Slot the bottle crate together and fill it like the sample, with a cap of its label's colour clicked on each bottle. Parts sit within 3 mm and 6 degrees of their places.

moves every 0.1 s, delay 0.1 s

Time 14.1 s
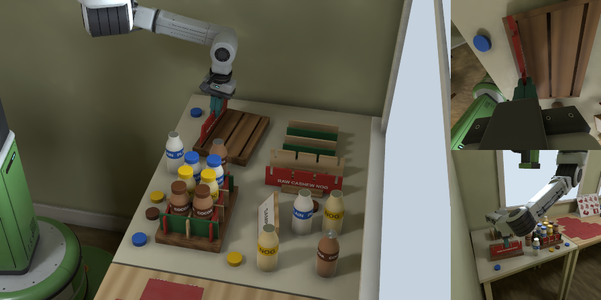C539 R490790651488599497592510462005e420710673

R503502503500500498500
R502502504499500495500
R501503504500500493500
R499505503501500492500
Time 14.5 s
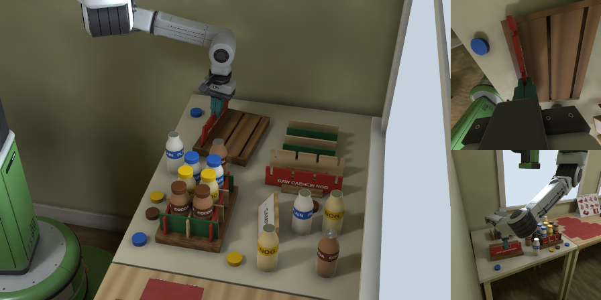C539 R490791652493600496593505463005e417711672

R499507502502500493500
R499507500503500495500
R499508499503500497500
hold
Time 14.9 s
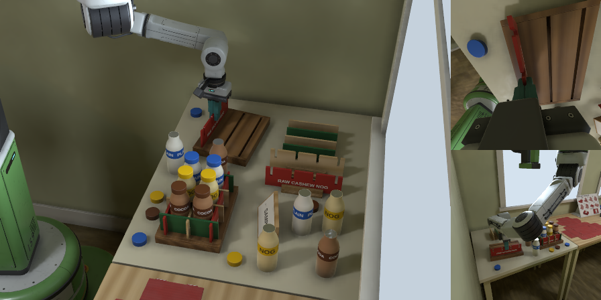C539 R490793652500600500593500463005e412712671

hold
hold
R500502500500500500513
R500500500
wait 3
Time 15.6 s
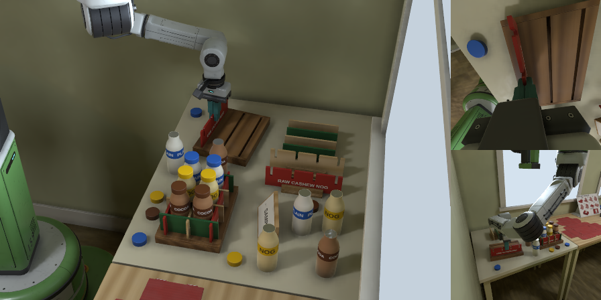C539 R490793652500600500593500463013e412712671

R500499500
hold
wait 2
R500492500
R500483499
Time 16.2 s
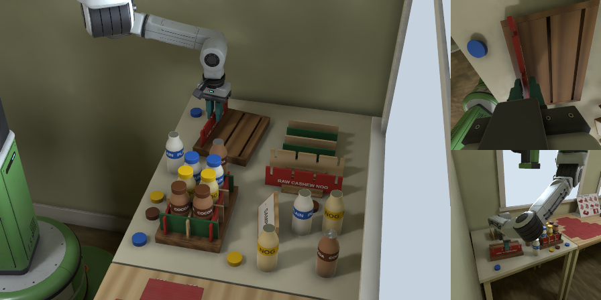C539 R490793652500600500593500463018e412712671

R502471498500502500500e502484508
R506464496500504500500
R513469491500508500500
R520482485500512500500
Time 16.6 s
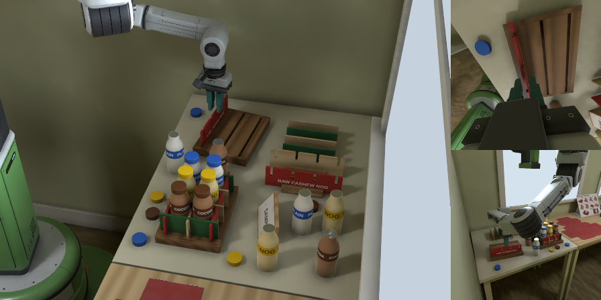C539 R491780651501600500591500459018e414705674

R527494481500515501500
R530501478500517500500
R532504477500519500500
R532504477500519500500e543499499
